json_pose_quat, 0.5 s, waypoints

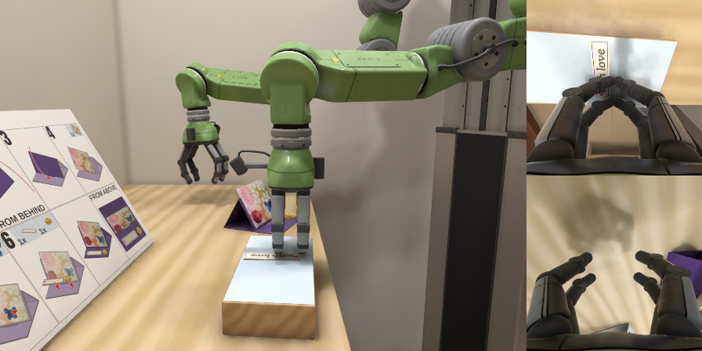R 535 -342 79, -6 6 -100, -67 73 9, 60, tips 18 -38 146, 18 38 147, -18 38 147, -18 -38 147. L 537 153 59, 0 0 -100, -47 -88 0, 0, tips 18 6 146, 18 -7 146, -18 -7 146, -18 6 146. Base. Camera 807 667 274, -39 -90 -18, -92 40 -1
{"right": {"position": [0.535, -0.342, 0.079], "rotation": [0.017, 0.363, -0.931, -0.039], "gripper": 0.060, "thumb": [0.018, -0.038, 0.146], "index": [0.018, 0.038, 0.147], "middle": [-0.018, 0.038, 0.147], "ring": [-0.018, -0.038, 0.147]}, "left": {"position": [0.537, 0.153, 0.059], "rotation": [0.000, -0.971, 0.241, -0.001], "gripper": 0.000, "thumb": [0.018, 0.006, 0.146], "index": [0.018, -0.007, 0.146], "middle": [-0.018, -0.007, 0.146], "ring": [-0.018, 0.006, 0.146]}, "base": [0.000, 0.000, 0.000]}

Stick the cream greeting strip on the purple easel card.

{"right": {"thumb": [0.018, -0.039, 0.146], "middle": [-0.018, 0.039, 0.147]}, "left": {"position": [0.548, 0.151, 0.074], "rotation": [0.000, -0.971, 0.241, 0.000], "gripper": 0.035, "thumb": [0.018, 0.026, 0.147], "index": [0.018, -0.026, 0.147], "middle": [-0.018, -0.026, 0.147], "ring": [-0.018, 0.026, 0.147]}}
